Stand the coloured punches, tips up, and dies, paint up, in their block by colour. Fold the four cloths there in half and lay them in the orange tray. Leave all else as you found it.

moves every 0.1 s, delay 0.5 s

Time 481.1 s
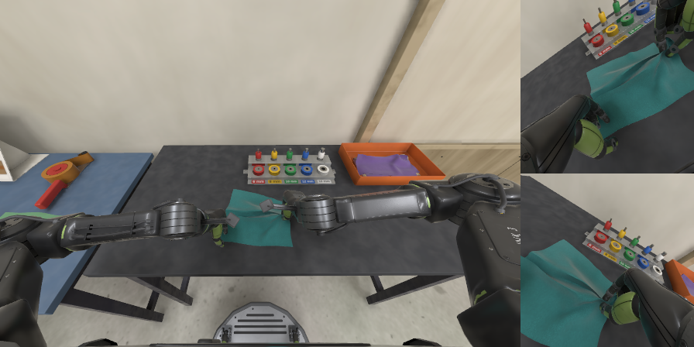C546 R520629319485599500506501600000t515540623i516556624m507545562r490543556l478542551e602571292 L470635304514597479495479402017t515475624i515430626m506456574r490459566l478461559e387584276 E500546

L500501492
L500500494
L500500496i500502500
hold
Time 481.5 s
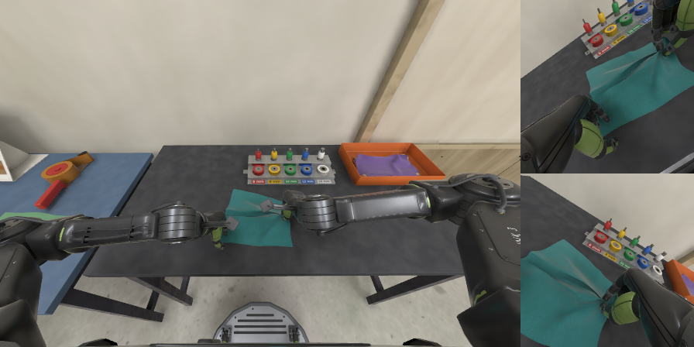C546 R520629319485599500506501600000t515540623i516556624m507545562r490543556l478542551e602571292 L470635302514597479495479402018t515475624i515429626m506456574r490459566l478461559e387584276 E500546

Li499502500
hold
hold
hold
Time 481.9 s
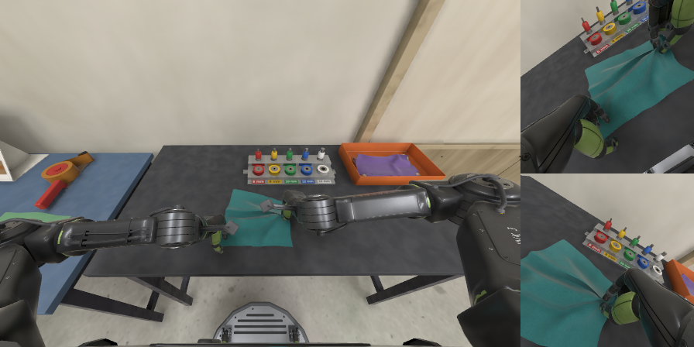C546 R520629319485599500506501600000t515540623i516556624m507545562r490543556l478542551e602571292 L470636300514597478495478402017t515475624i516431625m506456574r490459566l478461559e386585275 E500546

L499500497
L499501495i500502500
L500501495
L500501495
L500501494
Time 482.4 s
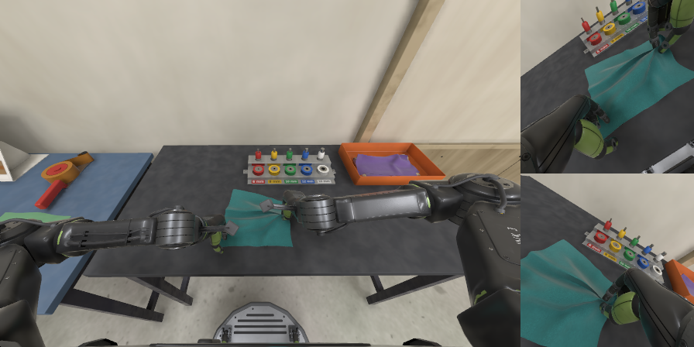C546 R520629319485599500506501600000t515540623i516556624m507545562r490543556l478542551e602571292 L470636300514597478495479402017t515475624i515431625m506456574r490459566l478461559e386585275 E500546

L500501494
L500501495
hold
hold
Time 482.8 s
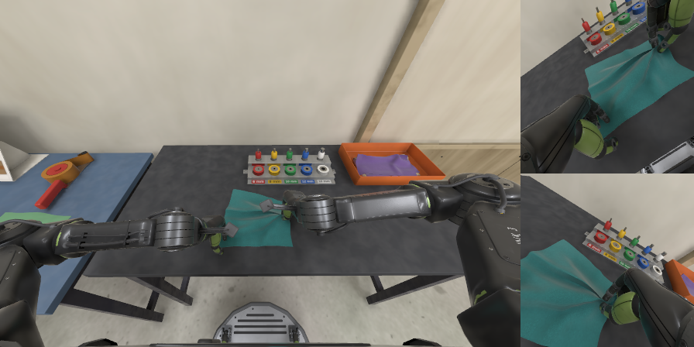C546 R520629319485599500506501600000t515540623i516556624m507545562r490543556l478542551e602571292 L470635299514597478495479402017t515475624i515430626m506456574r490459566l478461559e386585275 E500546

Li500504499
hold
hold
hold
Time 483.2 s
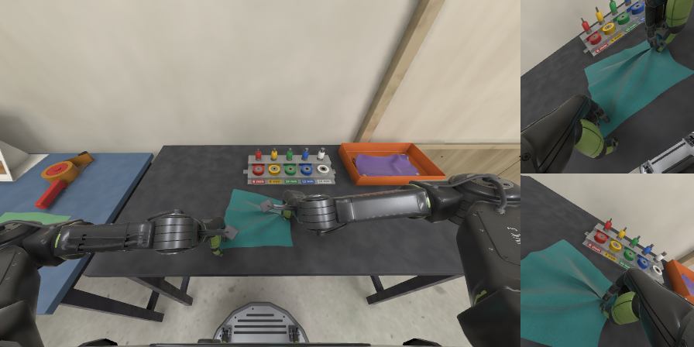C546 R520629319485599500506501600000t515540623i516556624m507545562r490543556l478542551e602571292 L470635298514597478495479402017t515475624i515430626m506456574r490459566l478461559e386585275 E500546

hold
L500498499i501502500
L500495499
L500491501i500500501
L500489502i500498500
L500492501i499498500
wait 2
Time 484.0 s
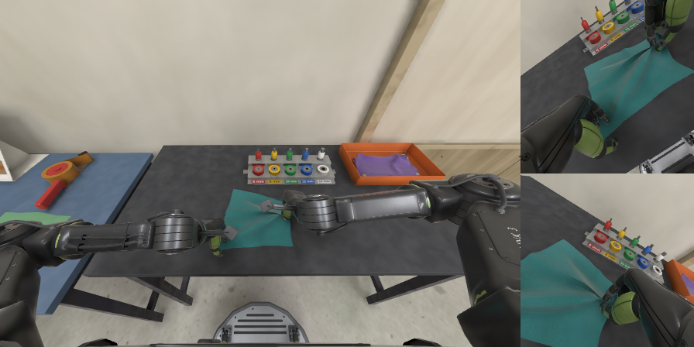C546 R520629319485599500506501600000t515540623i516556624m507545562r490543556l478542551e602571292 L470635297513597478495478403016t515475624i515433625m506456574r490459566l478461559e386585275 E500546

hold
L501497503t500507500i500492500
L502494508
L503492513
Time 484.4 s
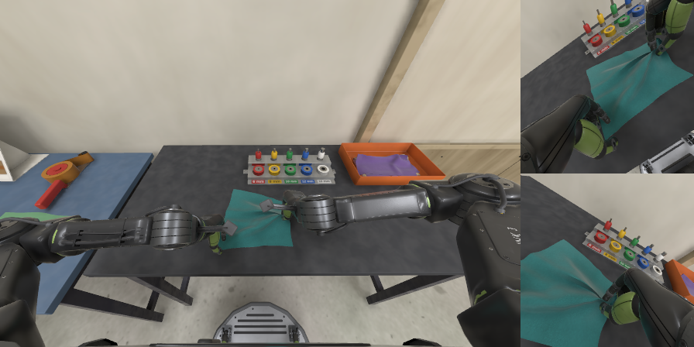C546 R520629319485599500506501600000t515540623i516556624m507545562r490543556l478542551e602571292 L470632298514597478495478403016t515475624i515432625m506456574r490459566l478461559e386584276 E500546

L503491516e504492509
L504493517502501500500
L504495517504501500500
L503497517505501499500
L503499517506500499500
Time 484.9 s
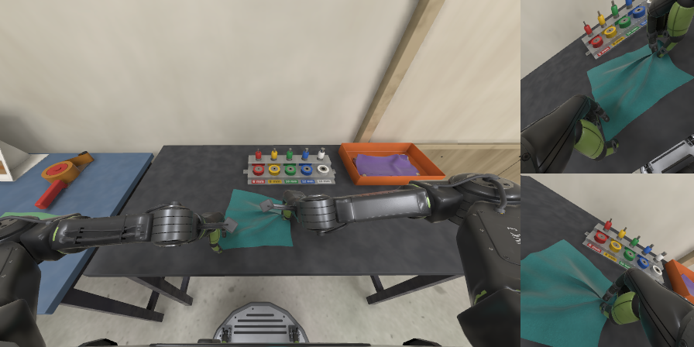C546 R520629319485599500506500600000t515540623i516556624m507545562r490543556l478542551e602571292 L470631301514597478495478403025t515481624i515425625m506456574r490459566l478461559e387583277 E500546

L503500518507501499500
L504501518507501500500
L504501518507501499500
L504501517507501499500
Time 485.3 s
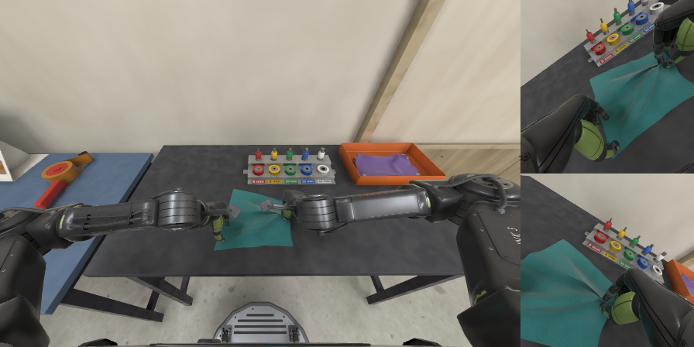C546 R520629319485599500506501600000t515540623i516556624m507545562r490543556l478542551e602571292 L472628309513597481494482402027t515482624i515424625m506456574r490459566l478461559e388581280 E500546

L502504515506500500500
L502508512505500500500
L502509508
L501507504
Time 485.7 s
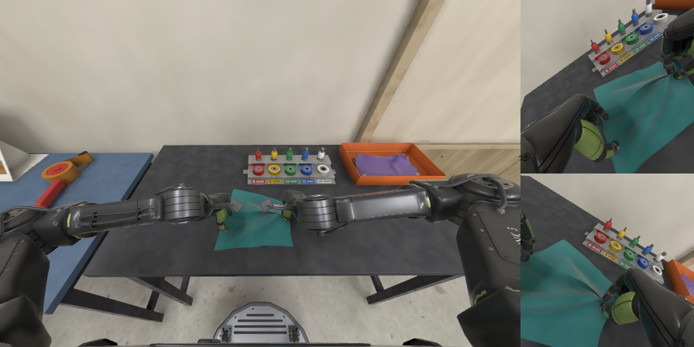C546 R520628319485599500506500600000t515540623i516556624m507545562r490543556l478542551e602571292 L473629317514598490492491401027t515482624i515424625m506456574r490459566l478461559e390582281 E500546

L500503501
L500501499
hold
hold
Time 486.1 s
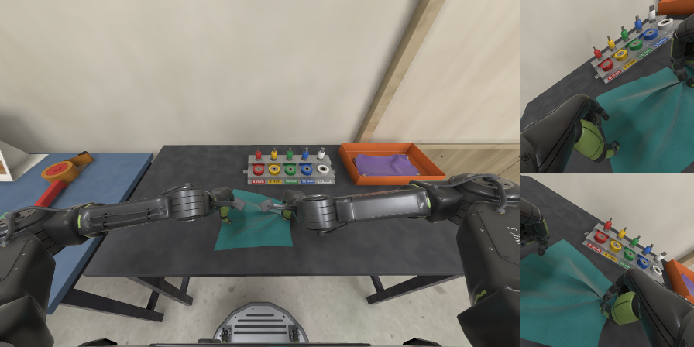C546 R520629319485599500506501600000t515540623i516556624m507545562r490543556l478542551e602571292 L474632324514599497491499400027t515482624i515424625m506456574r490459566l478461559e391585281 E500546

L501502499
L501505499
L501506499e501500501
L501505499
